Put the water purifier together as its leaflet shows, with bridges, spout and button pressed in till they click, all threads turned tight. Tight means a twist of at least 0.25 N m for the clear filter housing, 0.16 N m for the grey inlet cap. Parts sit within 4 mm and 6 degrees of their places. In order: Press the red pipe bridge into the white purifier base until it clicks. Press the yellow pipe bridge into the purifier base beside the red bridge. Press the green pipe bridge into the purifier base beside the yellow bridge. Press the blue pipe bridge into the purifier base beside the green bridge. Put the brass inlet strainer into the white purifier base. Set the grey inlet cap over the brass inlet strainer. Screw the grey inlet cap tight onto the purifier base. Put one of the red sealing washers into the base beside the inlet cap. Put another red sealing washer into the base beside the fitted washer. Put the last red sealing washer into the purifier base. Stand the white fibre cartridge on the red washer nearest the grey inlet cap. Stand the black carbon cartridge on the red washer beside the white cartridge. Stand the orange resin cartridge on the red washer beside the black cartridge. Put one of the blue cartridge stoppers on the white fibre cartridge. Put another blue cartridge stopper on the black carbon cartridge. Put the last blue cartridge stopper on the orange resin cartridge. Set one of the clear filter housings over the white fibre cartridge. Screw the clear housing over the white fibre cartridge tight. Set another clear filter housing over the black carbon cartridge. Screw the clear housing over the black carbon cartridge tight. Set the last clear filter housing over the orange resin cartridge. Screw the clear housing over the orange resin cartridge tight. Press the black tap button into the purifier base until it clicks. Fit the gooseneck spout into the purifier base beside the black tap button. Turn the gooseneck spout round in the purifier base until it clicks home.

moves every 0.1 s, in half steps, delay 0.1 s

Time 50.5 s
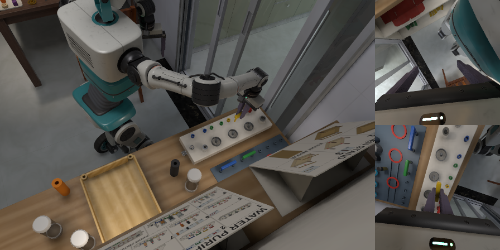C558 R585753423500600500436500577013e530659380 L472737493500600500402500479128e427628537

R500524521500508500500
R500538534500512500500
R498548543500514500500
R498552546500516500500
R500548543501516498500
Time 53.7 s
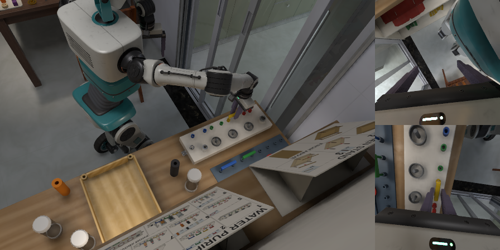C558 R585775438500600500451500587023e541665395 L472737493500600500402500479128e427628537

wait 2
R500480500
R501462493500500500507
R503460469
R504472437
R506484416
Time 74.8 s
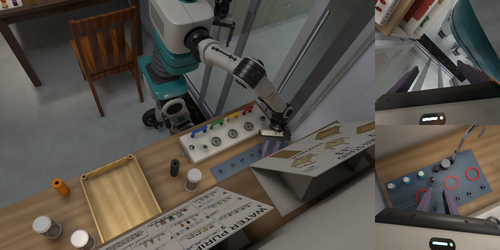C558 R619772376503591458400503498035e565655398 L556737526500600500401500513128e528628582

R524512460490466502500
R515506473492478501500
R508502488
hold
R500500500500500500500
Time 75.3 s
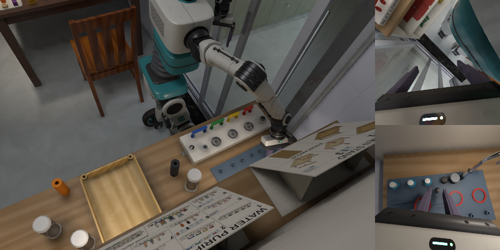C558 R624774367512588454403500475035e567658398 L556737526500600500401500513128e528628582

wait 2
R502514494
R503528487
R505532485
R503526487
R501514493
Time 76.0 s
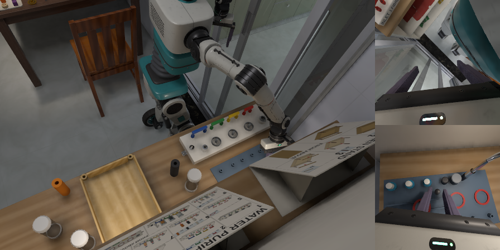C558 R624780365512588454403500475035e568664396 L556738526500600500401500513128e528628582

R500504497
hold
R500500500500500500477
hold
hold
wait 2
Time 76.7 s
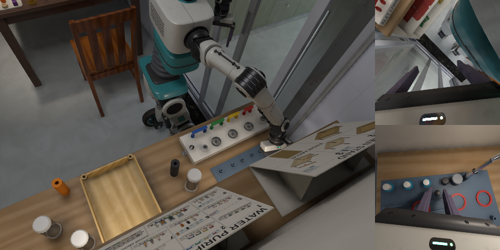C558 R624781364512588454403500475029e568664396 L556737526500600500401500513128e528628582

hold
hold
R500500500500500500493
R500500500500500500504
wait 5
R500478503500502500500
R496458507500508500500
R485452521500524500500
R473458535500542500500
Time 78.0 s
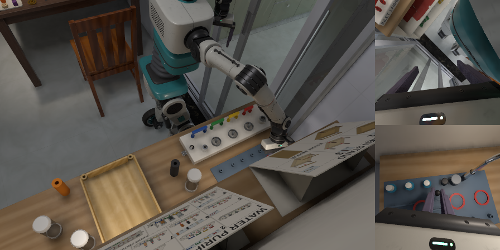C558 R624776365511588453403500478018e567661397 L556737526500600500401500513128e528628582

R467456545500558500500
R460450553500568500500
R458446559500570500500
R458446561502570501500e508486512
R462452565502572501500e512490513
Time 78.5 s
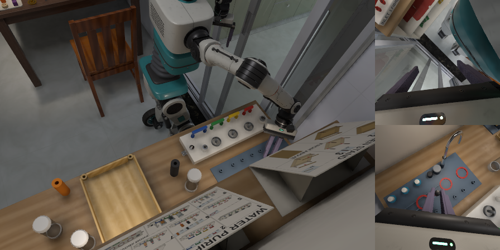C558 R615763378486588454405501531018e567656399 L556738526500600500401500513128e528628582

R473462569500572503500
R489476575499572502500
R505490580500572500500
R516502585500570500500
R522508588500570500500e545528518
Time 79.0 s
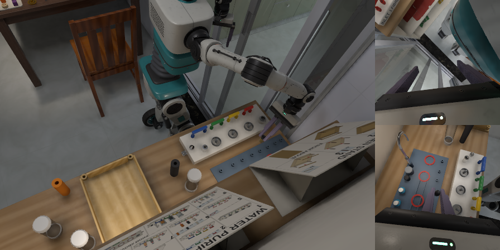C558 R610754398460588473446501584018e573657402 L556737526500600500401500513128e528628582

R525510590501572498500e540518521
R530510591501572498500
R531510590501570498500
R531510584500568497500
R528506574500560497500
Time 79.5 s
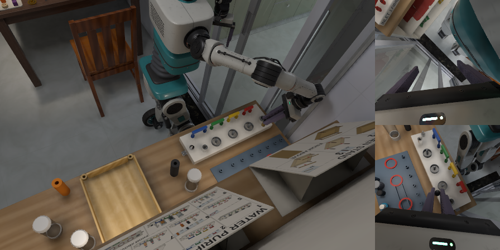C558 R617757422451587504509500600018e584663408 L556737526500600500401500513128e528628582

R525504563501550498500
R516504546500536500500
R511504530500524500500
R505502515500512500500
hold
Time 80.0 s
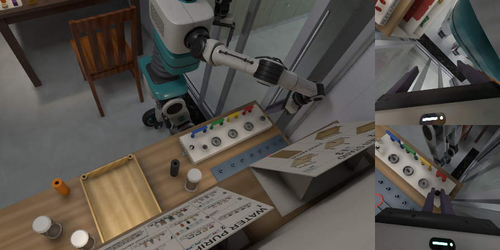C558 R622758437458588523549501587018e586663409 L556738526500600500401500513128e528628582

hold
hold
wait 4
R498518499501500498500
R498536499
R498544499501502498500
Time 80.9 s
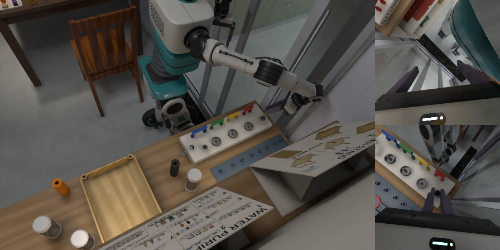C558 R622761438459588524550500586018e586664409 L556737526500600500401500513128e528628582

R500542500501502498500
R498538499
R500534500
R500532500
R500528500
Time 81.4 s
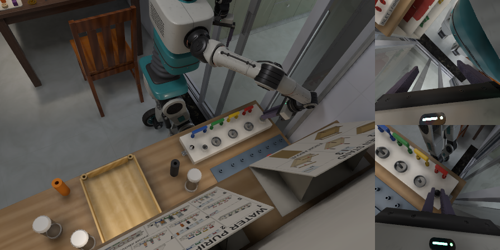C558 R622771438459588525551499586018e588669410 L556737526500600500401500513128e528628582

R501516498
R501506498
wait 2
R500504500500500500510
R500502500
R500500500501500498500
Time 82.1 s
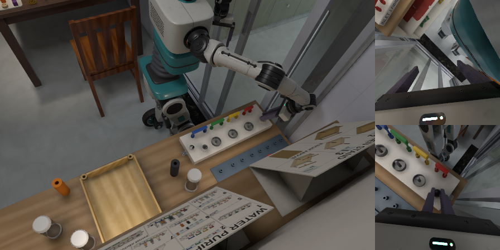C558 R622773438459588525551500586018e590670411 L556738526500600500401500513128e528628582

hold
hold
hold
hold
hold
R500480500498502499528
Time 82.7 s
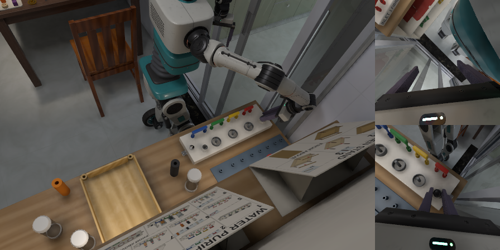C558 R622773438459588526551499586028e589670410 L556737526500600500401500513128e528628582

R501460498497508497500
R501450496492520491500
R498452487483530486500e447442478
R482472463475542486500e443426490
R461492435465550488500
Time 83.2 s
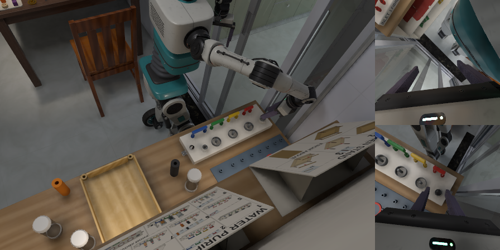C558 R622763435471593523566501575056e581662405 L556738526500600500401500513128e528628582

R448506416461554490500
R445508408460554492500
R443508406458554493500
R442508408458554493500e495444551
R441508409458554493500e499462541
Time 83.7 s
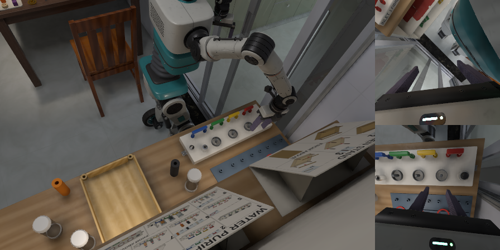C558 R607765412486599498594514530056e569641412 L556737526500600500401500513128e528628582

R442506411460554492500e502476531
R442506411460554492500e511486528
R442504414461552493500e522496524
R448504426466546494500e524504518
R456502438470540495500e520508507
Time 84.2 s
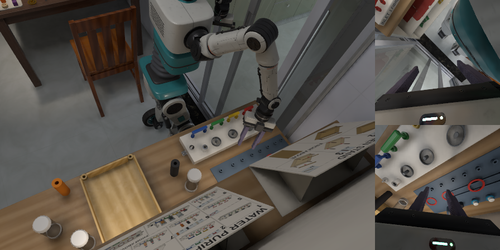C558 R591766388485594469597507477056e571635420 L556737526500600500401500513128e528628582

R468502454477530496500e511510499
R479502469484518497500e510508501
R489500485493510499500e509504502
Re506500502
hold
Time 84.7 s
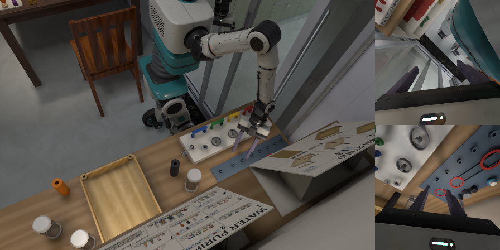C558 R585766379481589459590500457056e574637421 L556737526500600500401500513128e528628582

hold
hold
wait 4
B502500504
B508500517
R502500501 B517500534
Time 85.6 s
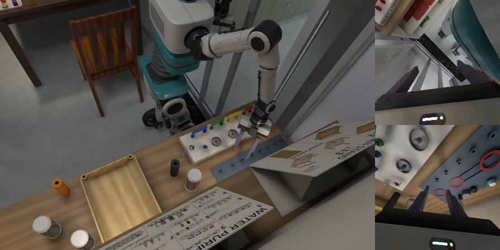C558 R587767380481589459591500458056e575637421 L556737527500600500401500512128e528628583

R505500504 B522501544
R506500505 B521501542
L499500502 B514501529
R495500496
hold
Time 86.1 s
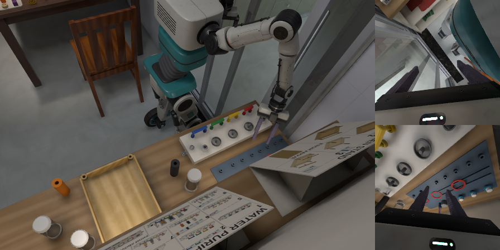C558 R612767399486589456596500470056e595637437 L562738540500600500400500499128e526628591

hold
L501500498
hold
R500500500
hold
